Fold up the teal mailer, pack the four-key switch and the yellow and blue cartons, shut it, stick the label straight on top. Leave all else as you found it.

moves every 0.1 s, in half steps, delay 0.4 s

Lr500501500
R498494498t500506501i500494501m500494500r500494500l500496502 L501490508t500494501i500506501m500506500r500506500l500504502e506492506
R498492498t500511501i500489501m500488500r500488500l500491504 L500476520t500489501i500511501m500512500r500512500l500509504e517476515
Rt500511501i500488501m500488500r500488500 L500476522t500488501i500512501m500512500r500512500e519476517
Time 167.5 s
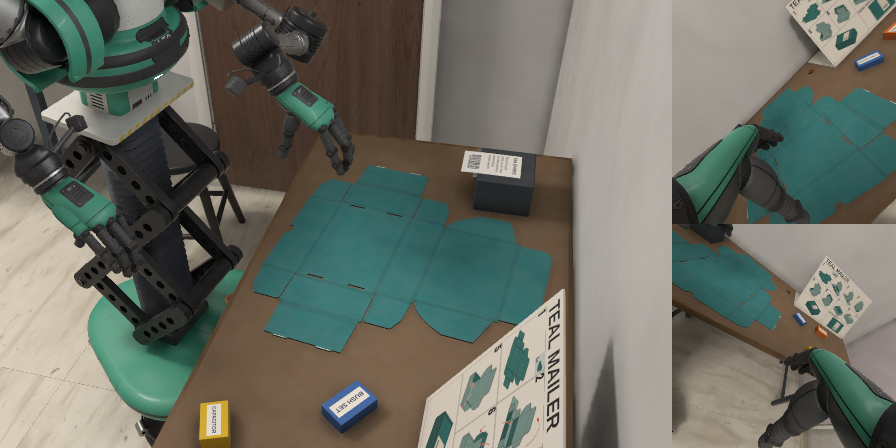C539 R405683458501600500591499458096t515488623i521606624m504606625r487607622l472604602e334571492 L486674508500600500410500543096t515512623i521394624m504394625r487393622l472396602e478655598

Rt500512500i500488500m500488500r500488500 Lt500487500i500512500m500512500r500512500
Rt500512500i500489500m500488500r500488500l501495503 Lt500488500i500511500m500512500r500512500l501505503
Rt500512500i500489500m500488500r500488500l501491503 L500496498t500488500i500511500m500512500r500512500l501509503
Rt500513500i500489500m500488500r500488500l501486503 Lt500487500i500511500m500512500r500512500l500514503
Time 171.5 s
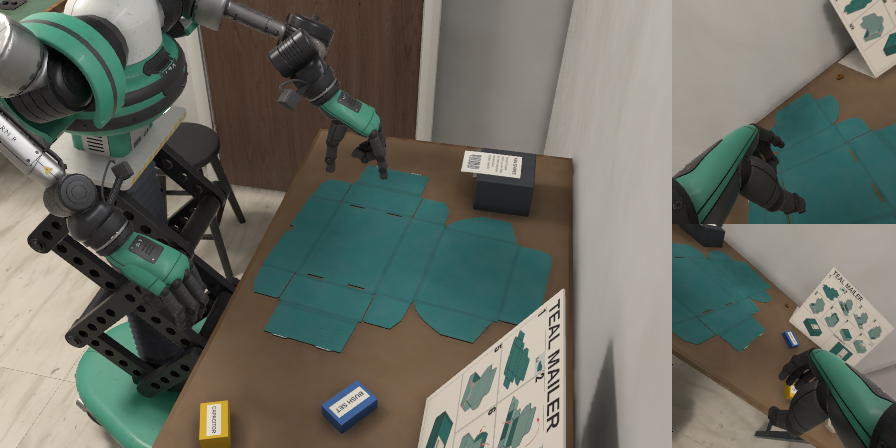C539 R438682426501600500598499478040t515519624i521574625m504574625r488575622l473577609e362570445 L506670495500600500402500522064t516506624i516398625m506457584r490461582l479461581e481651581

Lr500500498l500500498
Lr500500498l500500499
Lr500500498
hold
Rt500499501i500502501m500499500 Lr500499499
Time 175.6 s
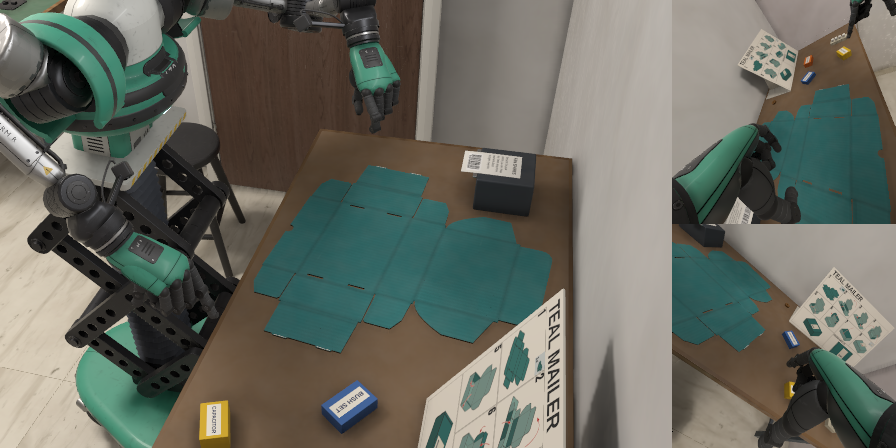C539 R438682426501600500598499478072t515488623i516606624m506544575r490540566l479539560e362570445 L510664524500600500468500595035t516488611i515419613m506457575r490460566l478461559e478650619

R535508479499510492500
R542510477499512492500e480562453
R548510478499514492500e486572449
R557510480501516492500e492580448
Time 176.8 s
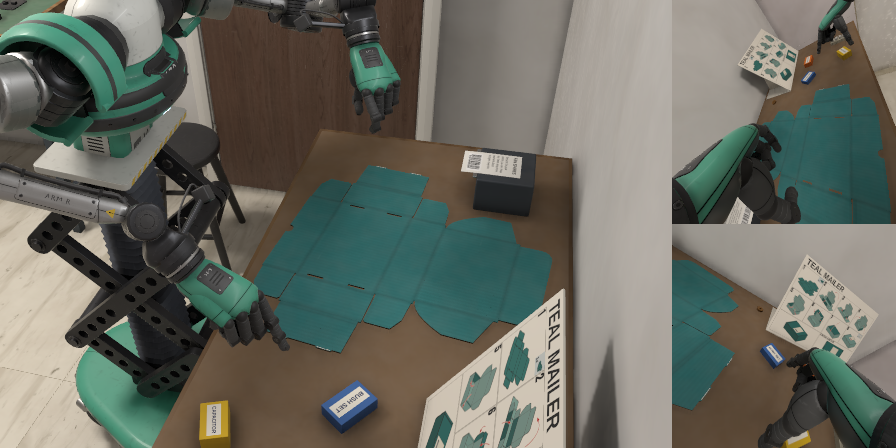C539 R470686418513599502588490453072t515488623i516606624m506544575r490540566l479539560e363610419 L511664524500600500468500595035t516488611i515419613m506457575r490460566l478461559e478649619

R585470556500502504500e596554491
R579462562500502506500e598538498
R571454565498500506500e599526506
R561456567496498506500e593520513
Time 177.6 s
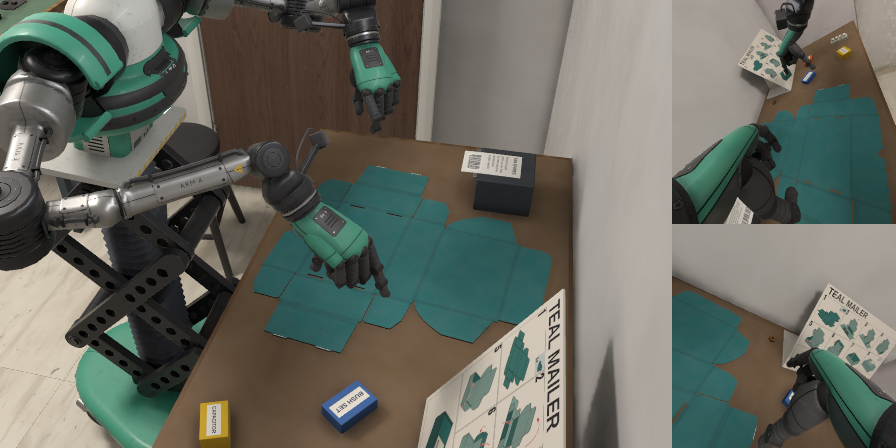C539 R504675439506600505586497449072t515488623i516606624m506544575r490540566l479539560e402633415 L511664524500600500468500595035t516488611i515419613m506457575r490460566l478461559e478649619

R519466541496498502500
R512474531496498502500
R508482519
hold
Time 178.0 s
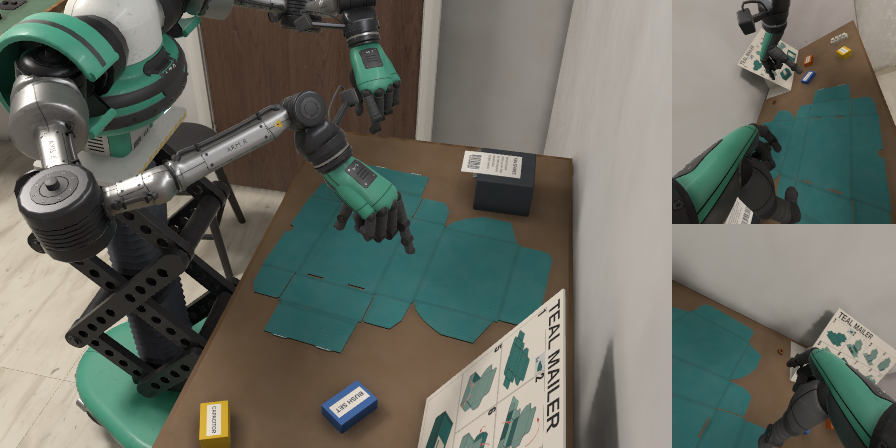C539 R512666451502600502587500450072t515488623i516606624m506544575r490540566l479539560e417632419 L511664524500600500468500595035t516488611i515419613m506457575r490460566l478461559e478650619

R500496502
R500498500
hold
hold
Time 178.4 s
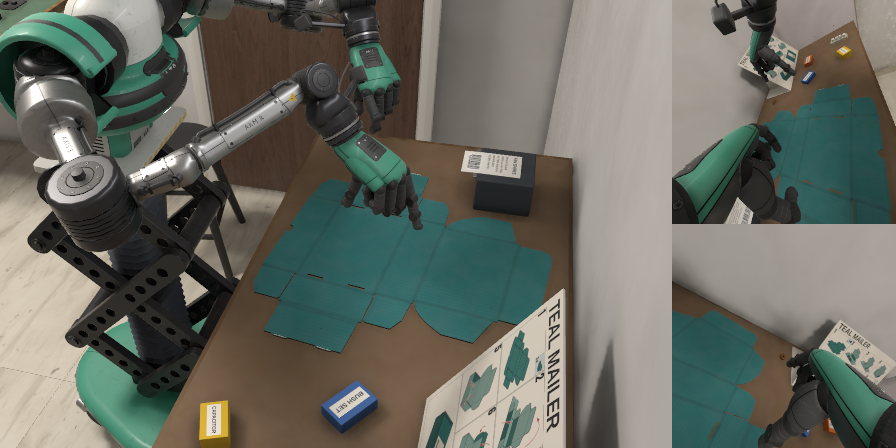C539 R514662455500600500587500451072t515488623i516606624m506544575r490540566l479539560e422632421 L511664524500600500468500595035t516488611i515419613m506457575r490460566l478461559e478649619

R500506502e502516502 L500504500
R500520502500498502500e511554507 L500520500e501534490
R500538502e515592511 L502538500500500502500e503564484
R502548500500500502500e517608513 L502546500e505574484
R502542498e517606515 L502540500e507568485
R500528500e517592519 L500526500e507554487
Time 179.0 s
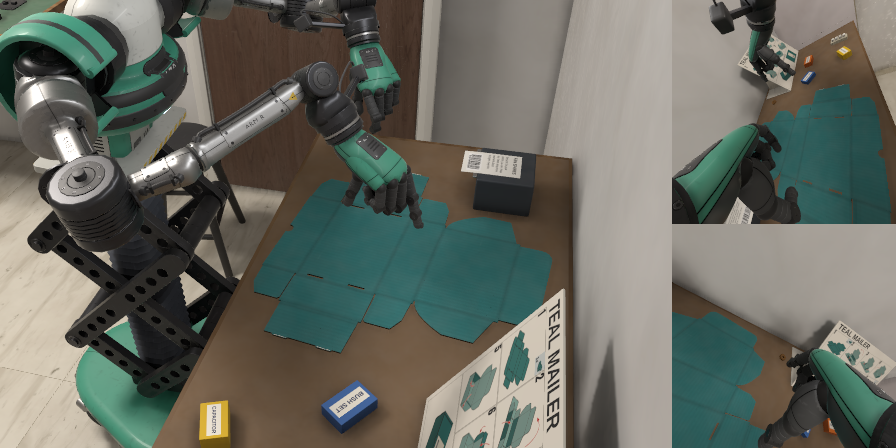C539 R514663456501600500587500451072t515488623i516606624m506544575r490540566l479539560e423636422 L511665524500600500468500595035t516488611i515419613m506457575r490460566l478461559e478652619

R496508502500500498500e514566521 L496508500500500498500e505532488
Re507530513 L496496500
hold
hold
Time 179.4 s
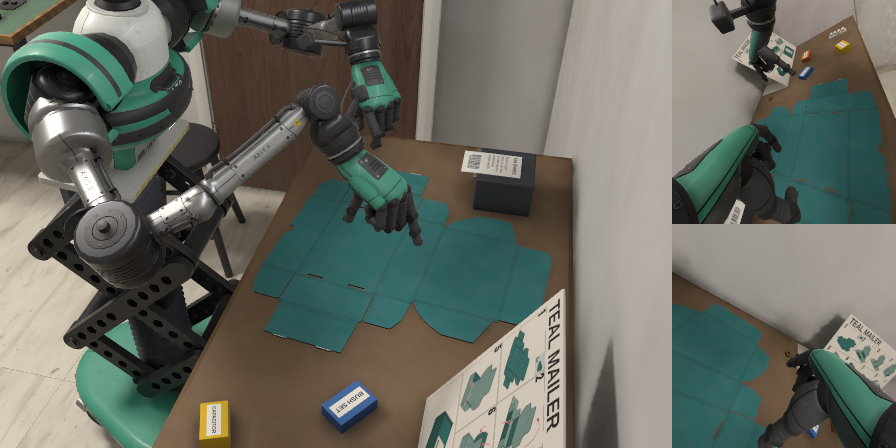C539 R514672455499600501587501452072t515488623i516606624m506544575r490540566l479539560e427658425 L511675524499600500467500595035t516488611i515419613m506457575r490460566l478461559e479667616

R500502500
R504502500t500502501i500498501 L500506498t500498497i500502497
R516514497500504502500t500507501i500493501 L491536485500504500500t500497500i500503500m500500499
R532528494500508504500t500512501i500489501 L480572469500510500500t500499498i500501498m500500499
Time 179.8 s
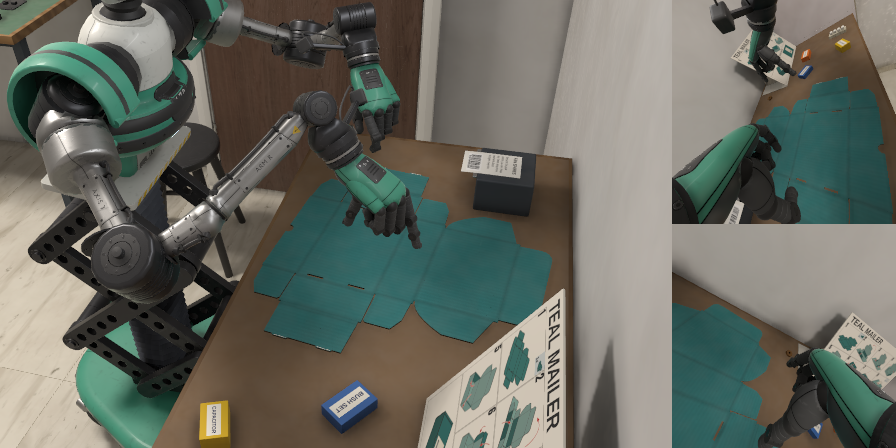C539 R514672456500600500588500452072t515488623i516606624m506544575r490540566l479539560e427662427 L510674524500600500467500595035t516488611i515419613m506457575r490460566l478461559e479668615

R541536491502508504500t500514501i500488501 L477590462500512500500t500497500i501503500
R543536491502508502500i499487492 L479592462500510500500t500493499i501506498m500500497r500500497l501500498
R543534491502508502500i500487488 L484588471500506500500t500500499i500500498m500500501r500499500l501500500
R543534491500508502500t500501497i500495492 L489582483500504500500t500500501i500500499m500500501
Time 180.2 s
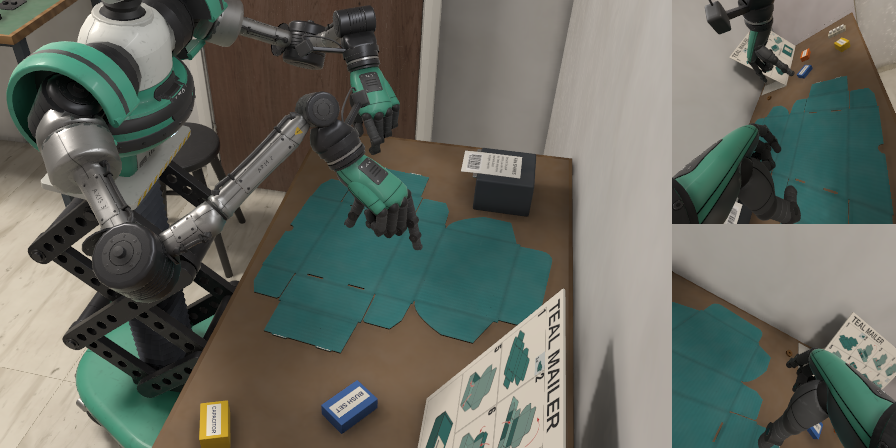C539 R516674455499600500587501450066t515491624i516600625m506544575r490540566l479539560e430663428 L509680521500600500470500595032t516486610i515421612m506457574r490460566l478461559e478671614

R542534493500510502500t500504493i500498494 L493578492t500498499i500502499m500500499r500499498l500500499
R542536493500510502500t500504492 L498574498t500502499i500498500m500500501r500500501l500500501
R541536491502508502500t500503493 L498556502m500500501
R543534491502508502500t500504493 L500538502
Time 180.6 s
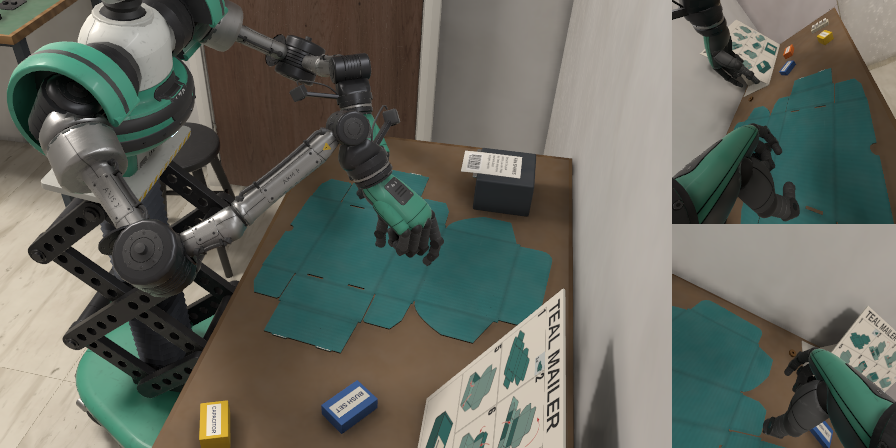C539 R526682453496600503583505445044t515504625i515582616m506544575r490540566l479539560e435664433 L505699514500600501476499597027t516482609i516424609m506457573r490460565l479461559e474679612

R541534491502508502500t499504500i500496499m500500499r500500499l500500499 L500528500t500502500
R541536491500508502500t499500500i499500500m500500499r501500500 L500524500
R539536491500508502500t500501497i500501500m500499500 L498516500
R537538491500506502500m500500501r500500501 L498510502
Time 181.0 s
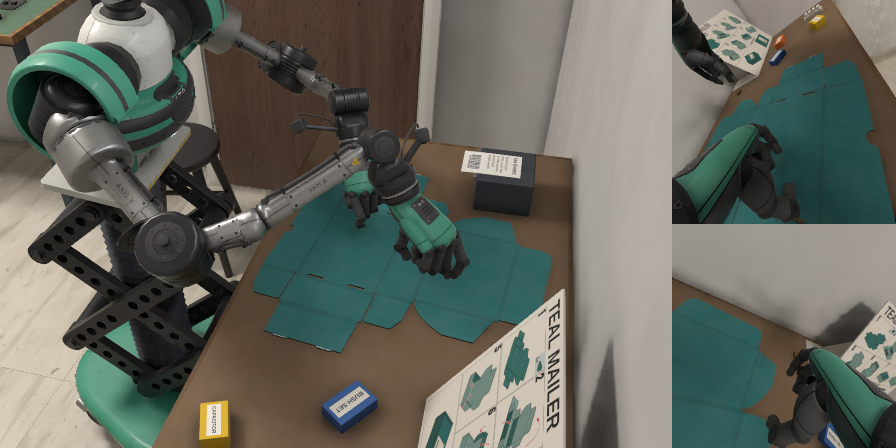C539 R535690451494600504579508439039t516509617i515582613m506544575r490540566l479539560e441665439 L505713514500600501476499597030t515484608i516422609m506457574r490460566l479461560e470683613

R535542489500504500500
R531546488 Li500499501
R529548488
R527546490
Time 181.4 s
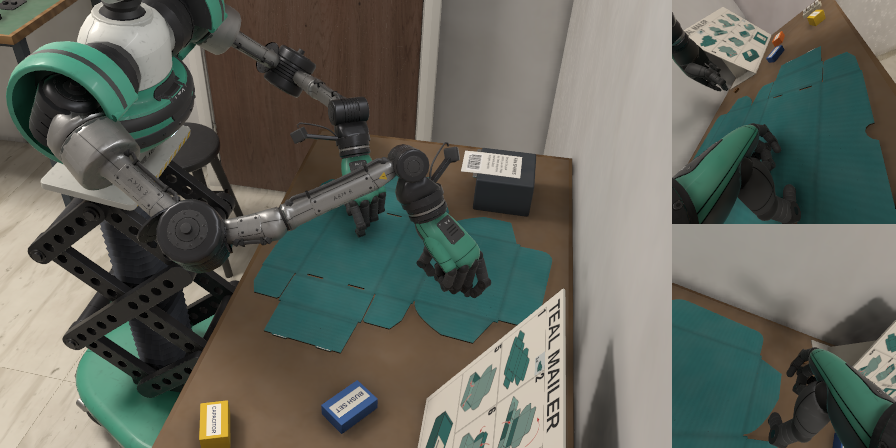C539 R543698449492599506575510435036t515511614i515581613m506543574r491540566l479539559e447664446 L505716514500600500476500597031t515485608i516421609m506457574r490459566l479461560e469683613

R517538493
R508530497 Li500498501
R502528500
R500526500 Lt501501501
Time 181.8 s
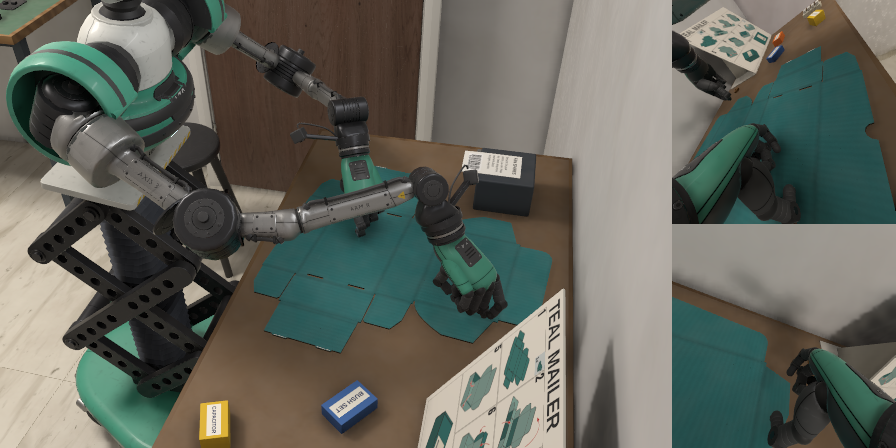C539 R550708447491599506574511434036t515512612i515582613m506544575r490540566l479539559e451664452 L505716514500600500476500597031t515485608i516421608m506457574r490459566l479461560e469683613

R500516498
hold
hold
Ri500501502 Lt501502502i499498502
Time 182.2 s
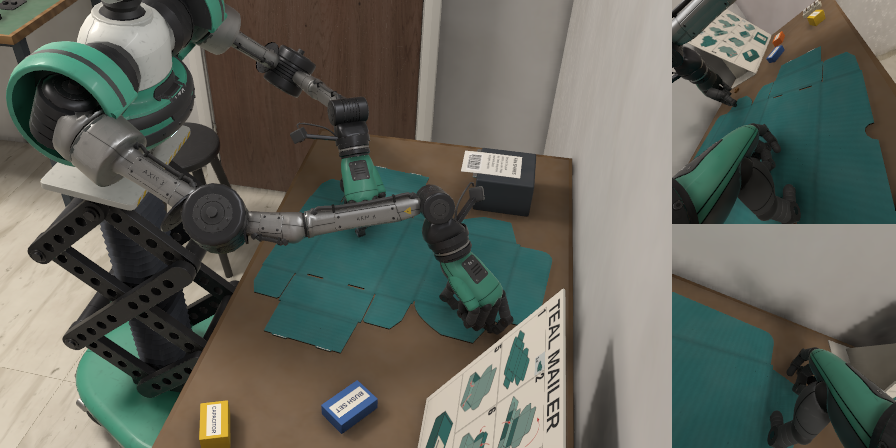C539 R551714446492599506575510434036t515512612i515582612m506544575r490540566l479539559e452665454 L505716514500600500476500597031t515485608i516421608m506457574r490459566l479461560e469683613

R498504500
R492504507
R485506511
R479506514i500500501
R479508514
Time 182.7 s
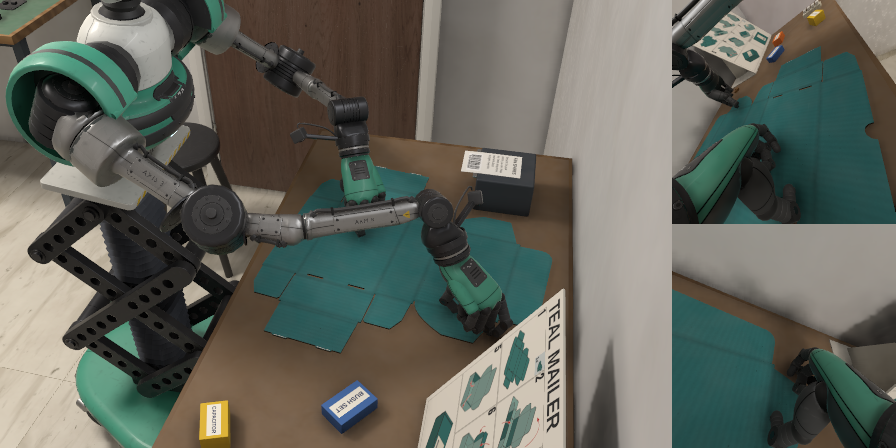C539 R552715446493600506575509434035t515512612i515581612m506544575r490540566l479539559e451665453 L505716514500600500476500597031t515485608i516421609m506457574r490459566l479461560e469683613

R485508509i500496500e491502489
Ri500492500 Lt501502501i499497501
Ri501490500
Ri501488500
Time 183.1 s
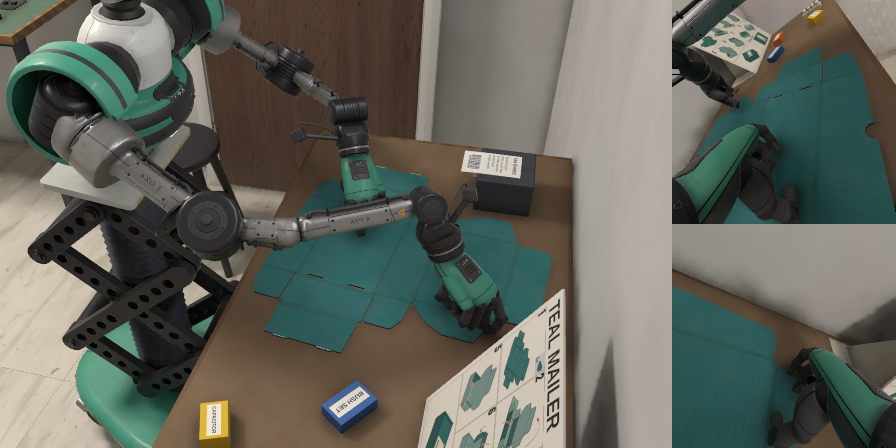C539 R549714448493600505575509434039t516512612i515587613m506544575r490540566l479539559e449668451 L505716514500600500476500597031t515485608i516421609m506457574r490459566l479461560e469683613

Ri501487500
Ri501486499
R496506504i501485499 Lt501501501
R496490504i502485499
R496472506i502485499 Li499497501
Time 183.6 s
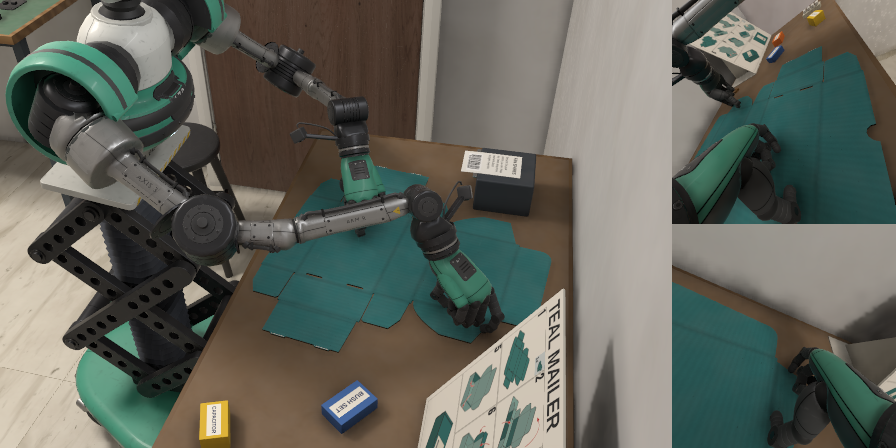C539 R548714448493600505575508434039t516512612i514589613m506544575r490540566l479539559e448667450 L505716514500600500476500597032t516486608i516421609m506457574r490459566l479461560e469683613

R494458506i502488498 Lt500500501
R492456503i500505500 Lt500499501
R488460503i499509501
R486460505
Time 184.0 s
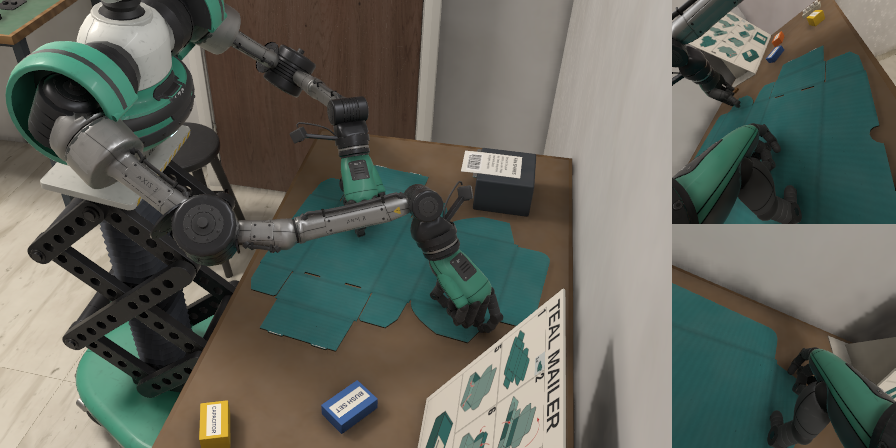C539 R548712449492600506575510434034t516512612i515578613m506544575r490540566l479539559e448667450 L505716514500600500476500597033t516487608i515421609m506457574r490459566l479461560e469683613

R484462505
R483464507
R479466510i500501500 Lt499499501i499499502
R481470508
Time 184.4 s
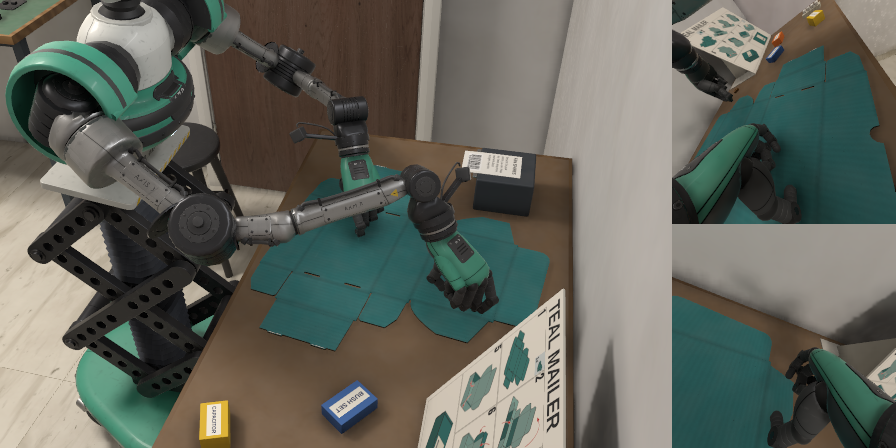C539 R545703450492600506575510434035t515512611i515579613m506544575r490540566l479539559e447665447 L505716514500600500476500597033t516486608i515420609m506457574r490459566l479461560e469683613

R498496500
R519524492
R529538488 Li500498500
R531536488
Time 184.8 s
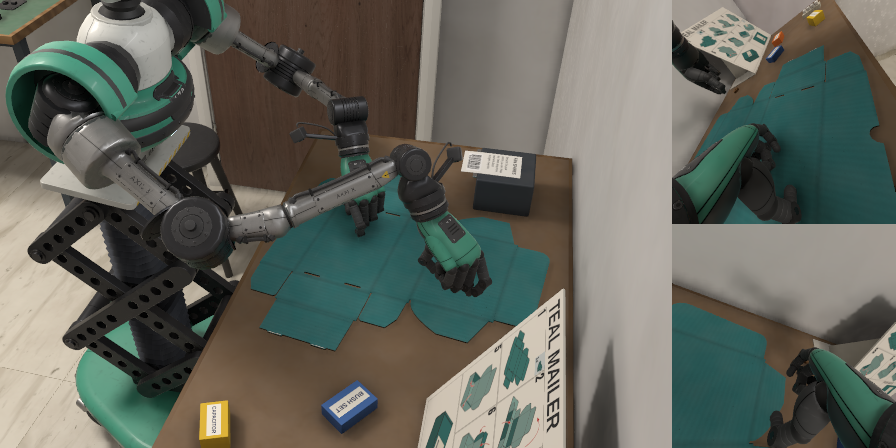C539 R541695452492600506575509434035t516512612i515581613m506544575r490540566l479539559e445664444 L505716514500600500476500597033t516486609i515420609m506457574r490459566l479461560e469683613

R531532488 Lt499498500
R533528487 Li500499501
R525532488
R515538491
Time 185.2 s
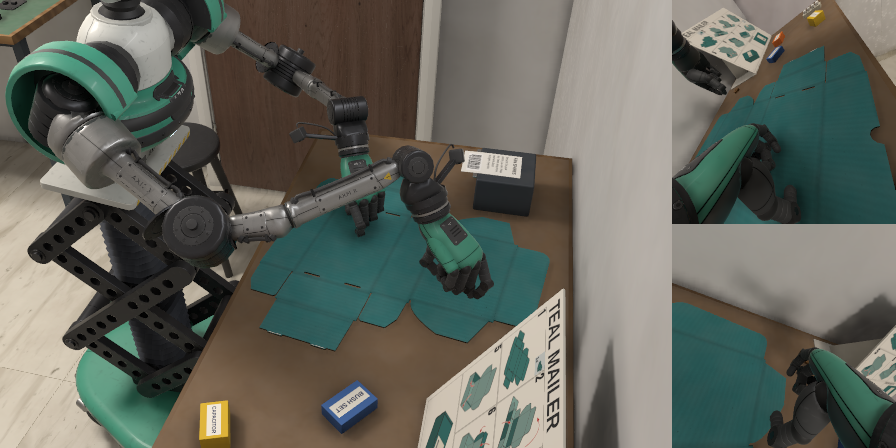C539 R544700450492599506575511434036t516512612i515582613m506544575r490540566l479539559e448664447 L505716514500600500476500597033t516486609i515420609m506457574r490459566l479461560e469683613

R508542493
R506540496
R502526498
hold
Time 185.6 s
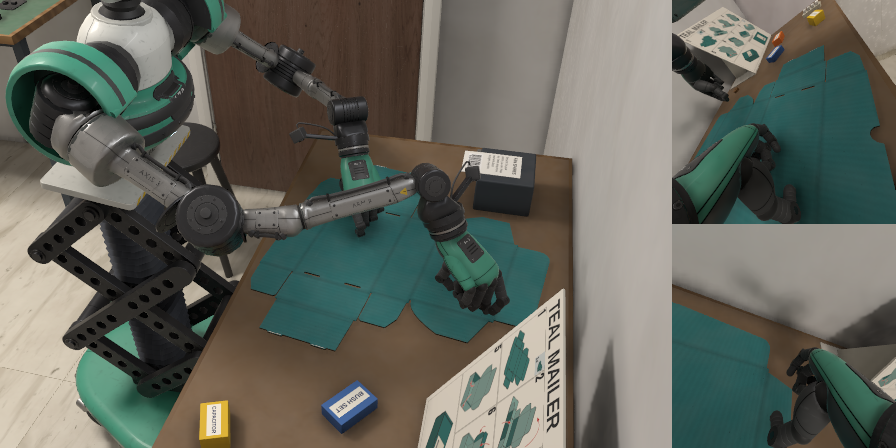C539 R550706448491599506575511434036t516512612i515582613m506544575r490540566l479539559e451664452 L505716514500600500476500597032t516485608i516420609m506457574r490459566l479461560e469683613

hold
Li499499501
hold
hold
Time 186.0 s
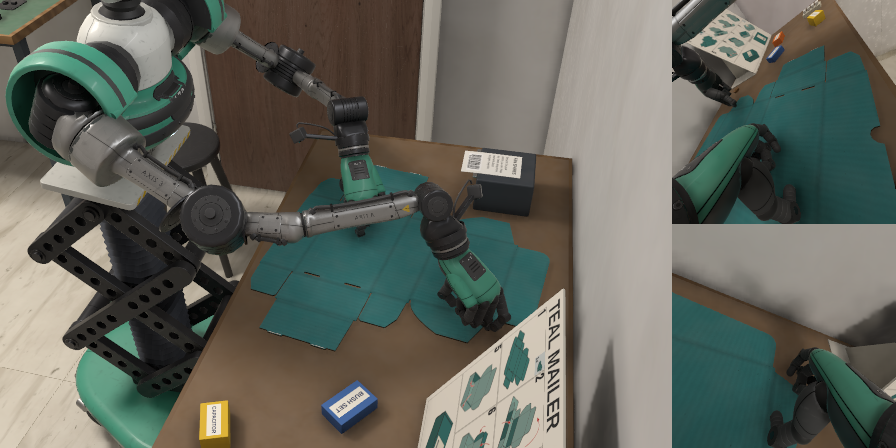C539 R551713447492599506575510434036t516512612i515582613m506544575r490540566l479539559e451665453 L505716514500600500476500597032t515485608i516420609m506457574r490459566l479461560e469683613

R504500500
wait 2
R502502498
Lt500500501
hold
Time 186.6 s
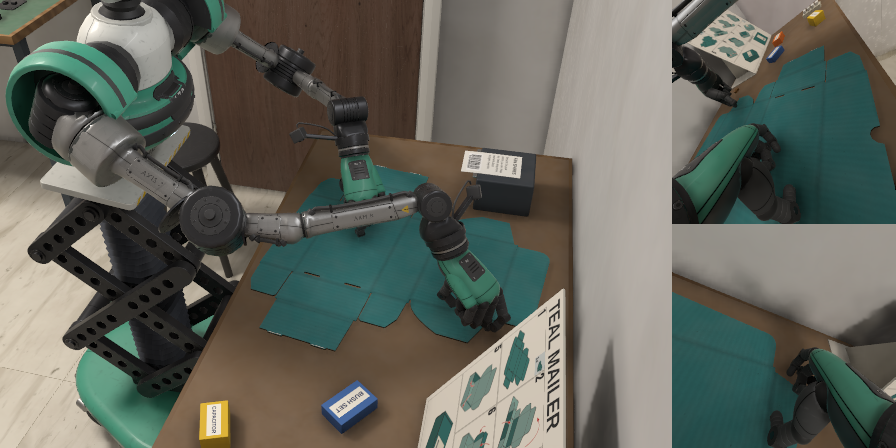C539 R551713447492599506575510434036t516512612i515582613m506544575r490540566l479539559e451665453 L505716514500600500476500597032t515485608i515420609m506457574r490459566l479461560e469683613

R502504498t500504496i500497496 L500512500
R502506494500502500500t500506499i501494499m500500498r500500499 L500518500
R503508492t500501497i500498497m500500499r500501500 L500520502
R503510492500502500500t500502501i501497500
R504512494t500509499i501491497m500500498r500501498l500501498
R504516496t500500499i500501499m500500501r500499500l501500500
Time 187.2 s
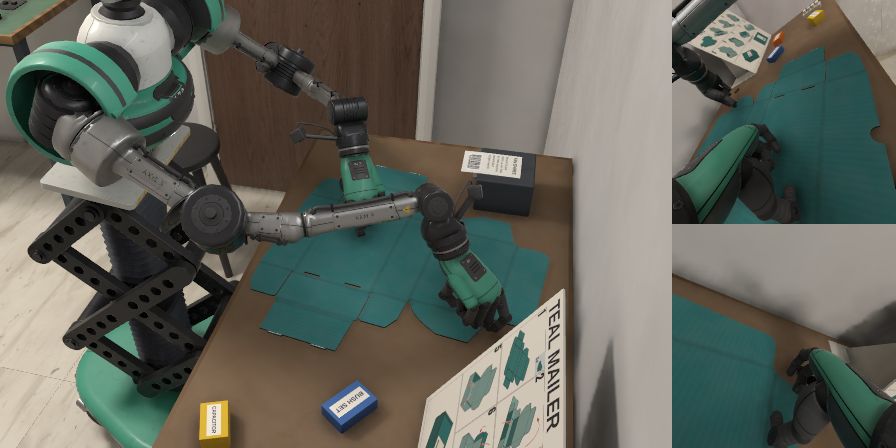C539 R551713447492599506574510434033t516514610i515580611m506544575r490540566l479539559e451665453 L505716514500600500476500597032t515486608i516421609m506457574r490459566l479461560e469683613

R500514502t500505498i500497499m500500499r500500499l500500499
R495508508t500495498i499505499m500500502r500500501l500500501 Li499500502
R489504511i500503499m500500501l500500501
R487504509i500504499r500500501 Lt501500501
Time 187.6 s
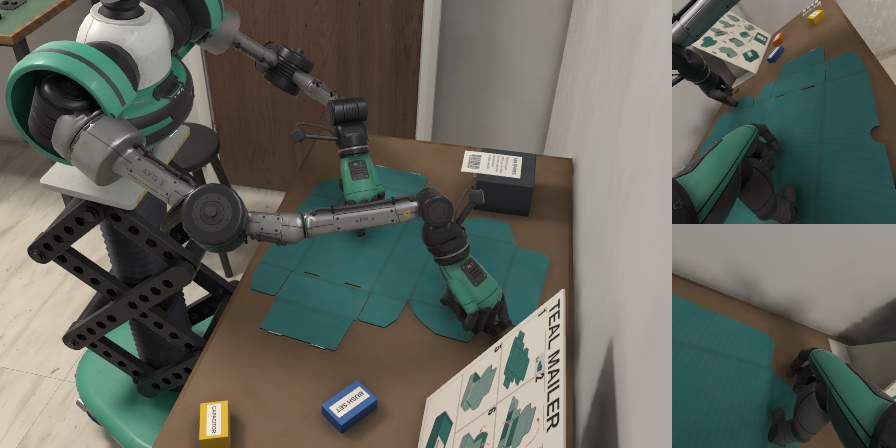C539 R551715445492600506574510433023t516520609i516573609m506544573r490541565l478539558e452665454 L505716514500600500476500597032t515485608i516420609m506457574r490459566l479461560e469683613

R490504507
R494504504e497498492
hold
Ri500495500 Lt500500502i499499502
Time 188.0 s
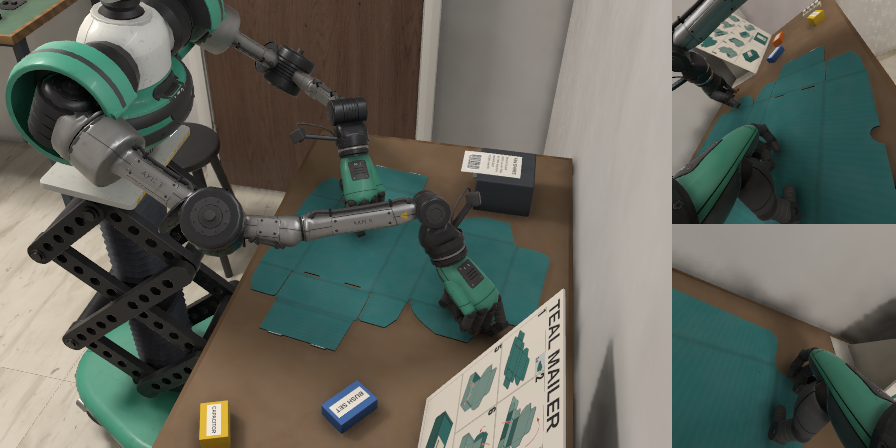C539 R550716447493600506574509433029t516517607i516578608m506544574r490541566l478539559e450667452 L505716514500600500476501597032t515486608i516421609m506457574r490459566l479461560e469683613

Ri500494500
R500502500504502506500i500493500
R500498498511502513500i500492499 Lt501500502
R498494498515500519500i500491499
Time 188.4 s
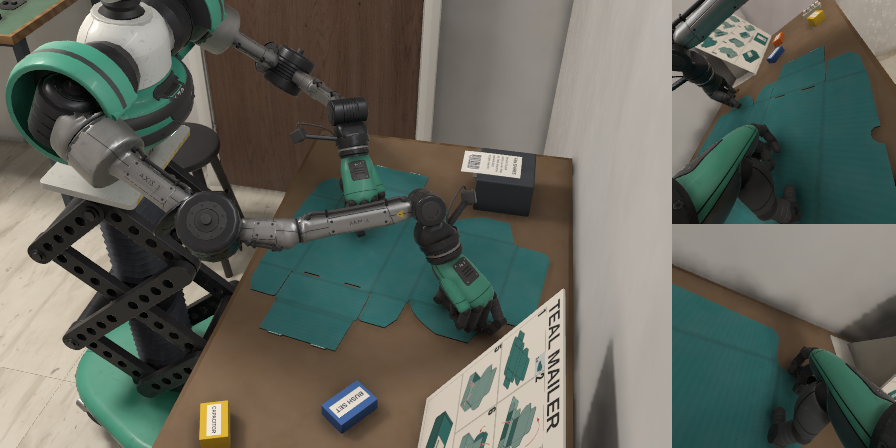C539 R549716448493600506574509433032t516516607i516582607m506544574r490540566l479539559e449667451 L505716514500600499476501597032t516486608i516421609m506457574r490459566l479461560e469683613

R498490500517500519500i500491499 Li499498502
R500488502515500517500i501490499
R500486504511500513500i501489498
R498484506509500511500 Lt501499502i499497502
